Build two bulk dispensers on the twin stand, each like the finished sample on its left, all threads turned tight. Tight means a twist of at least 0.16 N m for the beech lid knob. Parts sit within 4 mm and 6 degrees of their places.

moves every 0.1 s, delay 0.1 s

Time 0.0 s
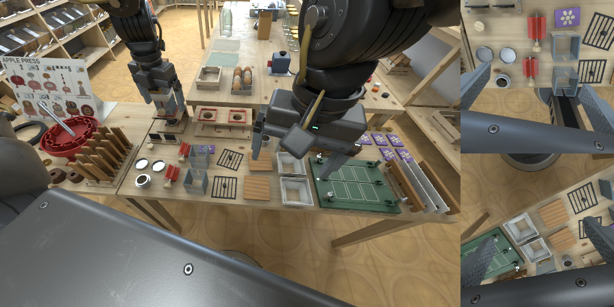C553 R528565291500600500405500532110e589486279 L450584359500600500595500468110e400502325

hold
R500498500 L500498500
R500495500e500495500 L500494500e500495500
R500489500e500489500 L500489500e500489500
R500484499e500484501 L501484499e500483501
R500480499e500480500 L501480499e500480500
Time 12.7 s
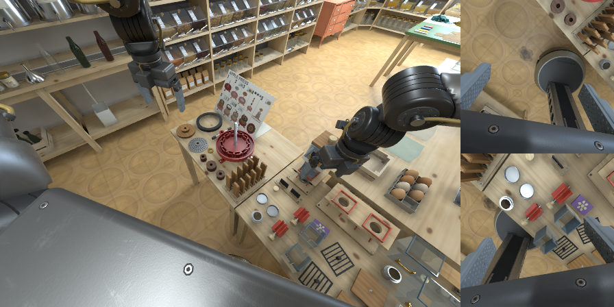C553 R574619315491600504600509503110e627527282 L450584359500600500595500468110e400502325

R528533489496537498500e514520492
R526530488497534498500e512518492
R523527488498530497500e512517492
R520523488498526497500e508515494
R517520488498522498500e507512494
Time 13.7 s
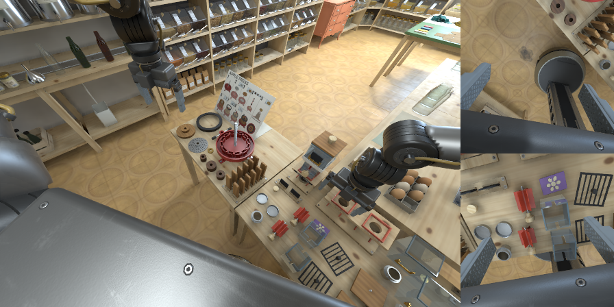C553 R593642306500600500564500423110e637543275 L450584359500600500595500468110e399502325

hold
hold
R493499500500500500460
R485501501500500500460
R474510502500500500460
R464520502500500500461
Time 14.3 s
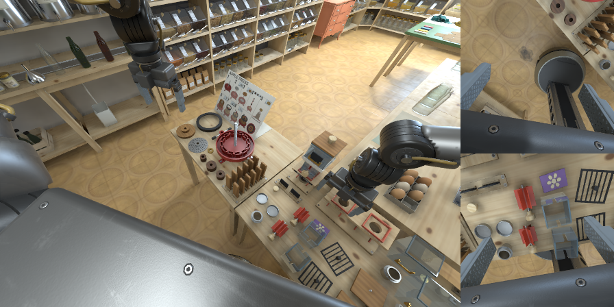C553 R591643306500600500563500423105e635544277 L450584359500600500595500468110e399502325

R459527502e471521529
R460530503501500499500e468524528
R460531502e466527526
R460531502e465528523
R461532502e466529519
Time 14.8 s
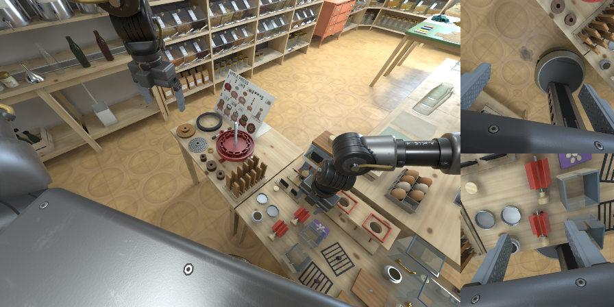C553 R570656307501600500563500423066e620555291 L450584359500600500595500468110e400502325

R462533502e465530516
R462533502e464530513
R462533502e464530510
R462534502e462530508
R464534502
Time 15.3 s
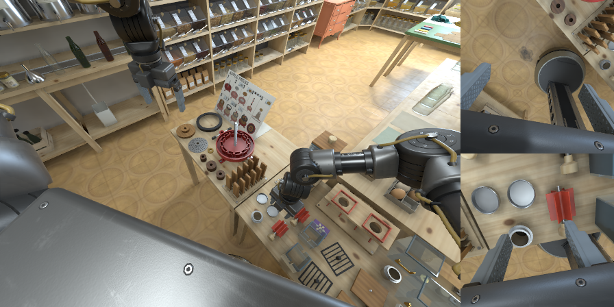C553 R549674308501600500563500423066e600572300 L450584359500600500595500468110e400502325

R467531502
R473527501
R482520501
R489514500
R495507500
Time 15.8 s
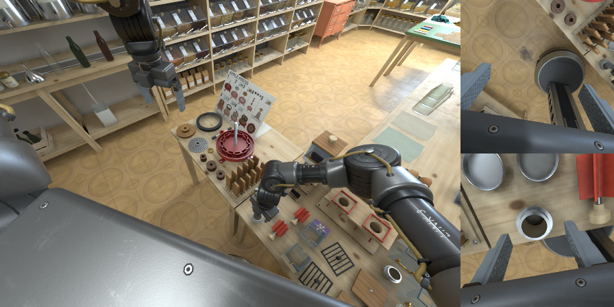C553 R534690308501600500563499423066e583585301 L450584359500600500595500468110e400502325

hold
hold
hold
hold
R501508500
R501516501
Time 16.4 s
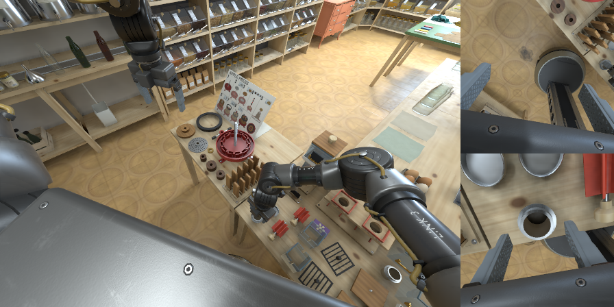C553 R532692309500600500563500423066e581587300 L450584359500600500595500468110e400502325

R500518500
R500515500
R500509500
hold
hold
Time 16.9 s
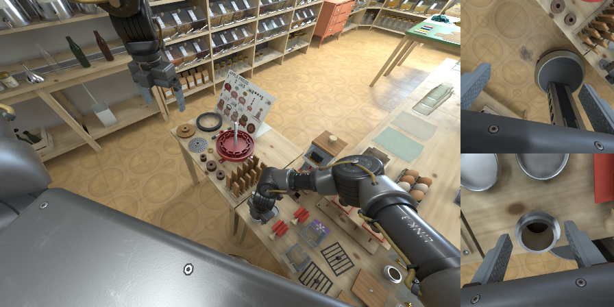C553 R532699309501600500563500423066e579592298 L450584359500600500595500468110e400502325

hold
R501500500500500500474
hold
hold
hold
hold
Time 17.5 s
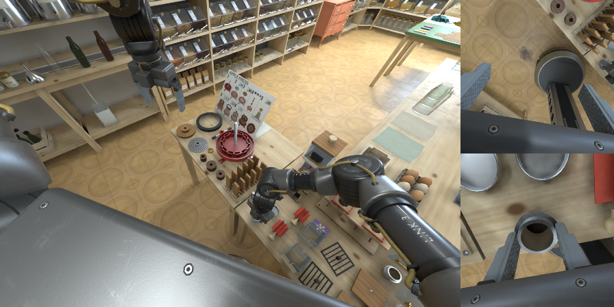C553 R533699309501600500563500423045e579592298 L450584359500600500595500468110e400502325

hold
R500500499500500500494
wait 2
R500500500
hold
R500495500
R501487500
R509478499
R522470497e527475504
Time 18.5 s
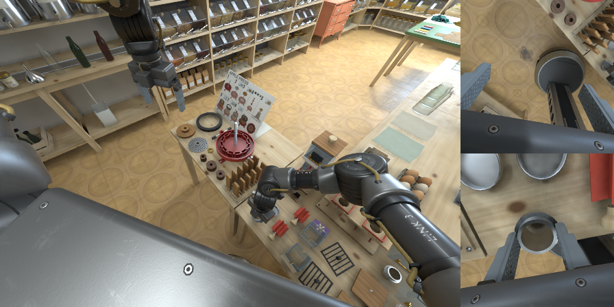C553 R533696309500600500563500423045e580590299 L450584359500600500595500468110e400502325

R535468496e539471501
R544472495e544473496
R548476493e547476491
R549480493e546478487
R551483493e546479483
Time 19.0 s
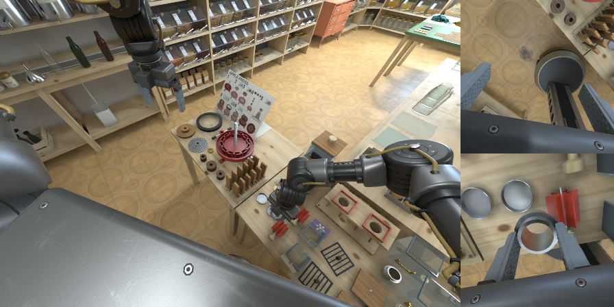C553 R554681306500600501563500423045e600577298 L450584359500600500595500468110e399502325

R552484494e546479479
R552486493e543482476
R551488493e539482475
R552489493
R553489494
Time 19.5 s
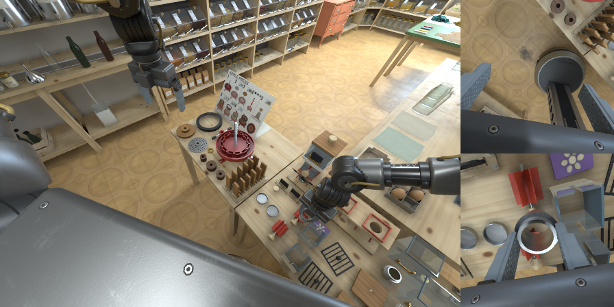C553 R582673303500600500563500423045e624567287 L450584359500600500595500468110e399502325

R553491493e536490464
R552491493e533494462
R553493493
R553494493
R553495493
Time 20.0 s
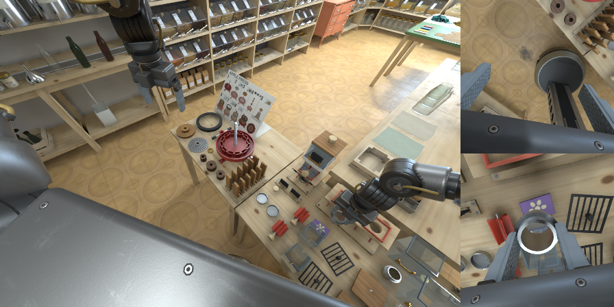C553 R610669300500600500563500423045e643561268 L450584359500600500595500468110e399502325

R553496494
R553498494e515500470
R553500493501500499500
R551504493
R546507494
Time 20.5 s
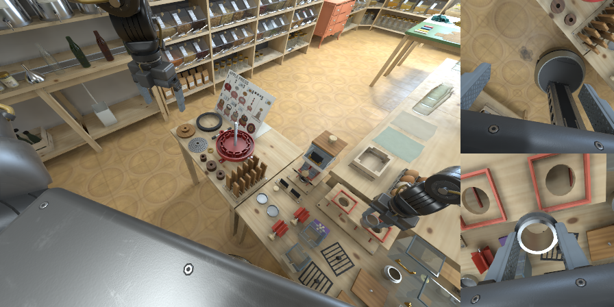C553 R639668296501600501563500423045e652559251 L450584359500600500595500468110e399502325

R535510496
R520512497
R508510499
R502504500
hold
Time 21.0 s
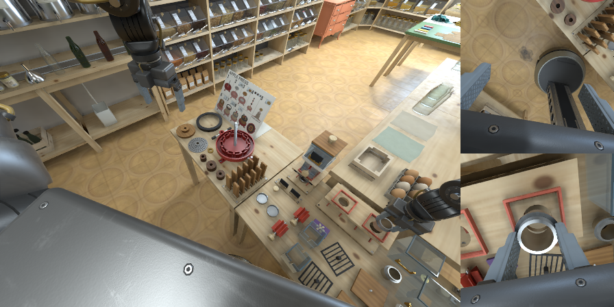C553 R652673295501600501563500423045e653562248 L450584359500600500595500468110e399502325

hold
hold
hold
R500505500
R500510500
R500513500
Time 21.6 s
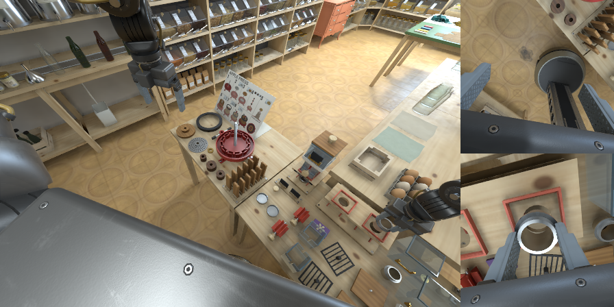C553 R652674295501600501563500423045e653563248 L450584359500600500595500468110e399502325

R500513500500500500500
R500514499
R500514500
R500513500
R500511500
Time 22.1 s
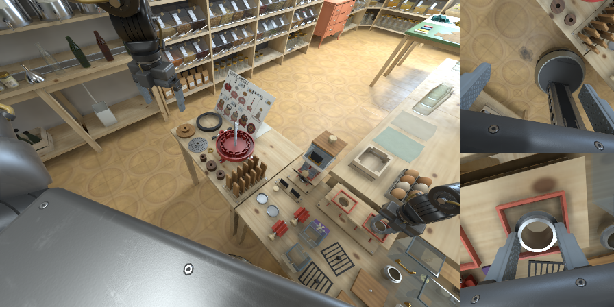C553 R652681295501600501563500423038e651568250 L450584359500600500595500468110e399502325

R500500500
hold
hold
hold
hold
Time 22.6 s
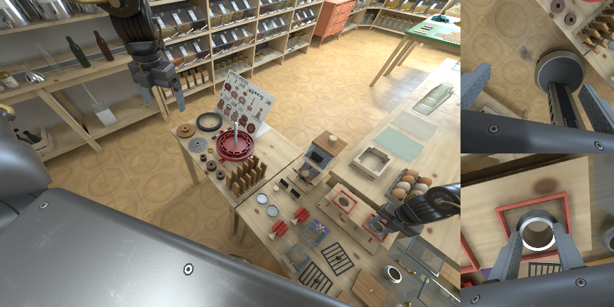C553 R652682295501600501564500423039e651568251 L450584359500600500595500468110e399502325

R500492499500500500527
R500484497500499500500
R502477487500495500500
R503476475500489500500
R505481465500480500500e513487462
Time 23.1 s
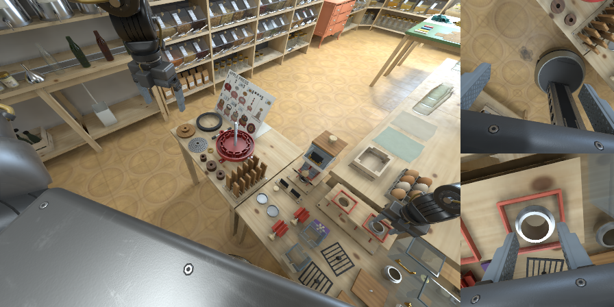C553 R652676292501600501566500425055e653564247 L450584358500600500595500468110e400502325

R505488460500472500500e512492458
R506496461499469501500
R505501465499469501500e505501467
R505505468500468500500
R504511468500468500500
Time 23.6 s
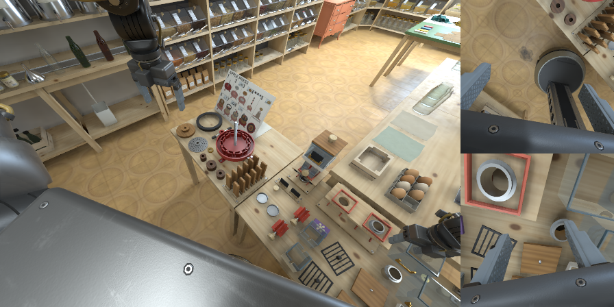C553 R655671274500600501593500464066e659560227 L450583359500600500595500468110e399502325

R504518470500468500500
R504524472499469500500e500510486
R503532477499472500500
R503536484500477500500
R501530492500486500500
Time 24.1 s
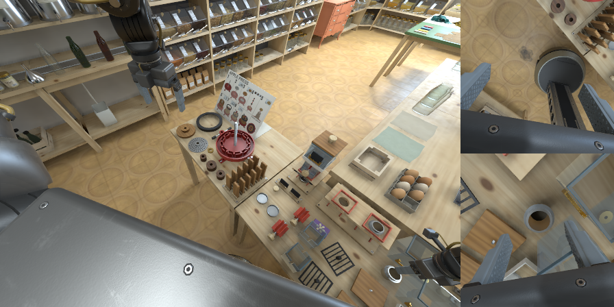C553 R658682258500600500598500521066e659564219 L450583359500600500595500468110e400502325

R500521497500495500500
R500510500
hold
R499499500
hold
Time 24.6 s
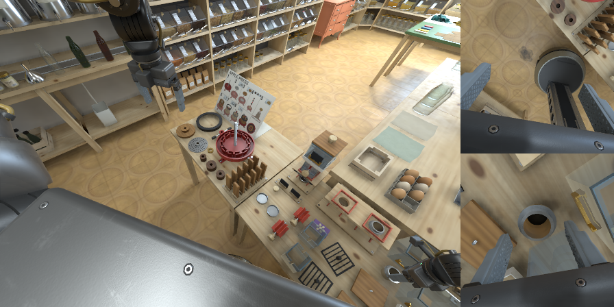C553 R658691256500600500594500533066e658570222 L450584359500600500595500468110e400502325

R500501500
R500508500
R500516500
R500518499
R500515500
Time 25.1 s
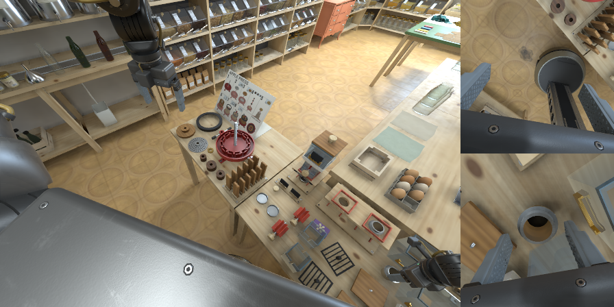C553 R658695256500600500595500533066e657572223 L450584359500600500595500468110e400502325

R500508499
hold
R499500500
hold
hold
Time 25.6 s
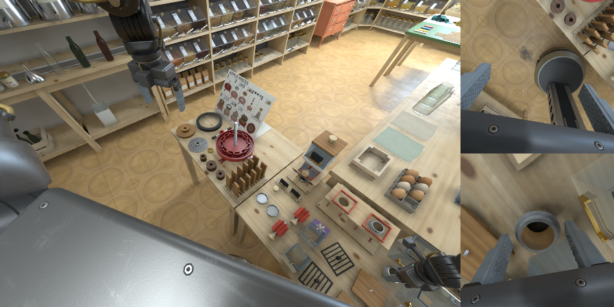C553 R658699256500600500595500533066e656575225 L450584359500600500595500468110e400502325

hold
R500500500500500500474
hold
hold
hold
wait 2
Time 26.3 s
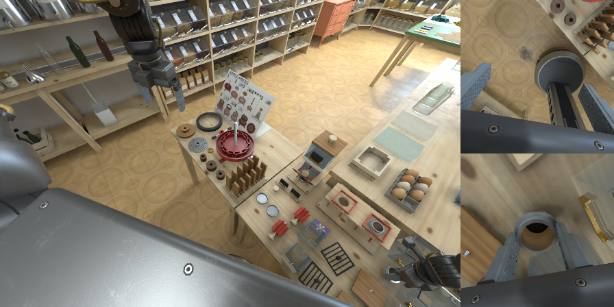C553 R658699256500600500595500533045e656575225 L450584359500600500595500468110e400502325

hold
R500500500500500500494
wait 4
R500492500
R500482501
R499469503
R497458506
R494453514
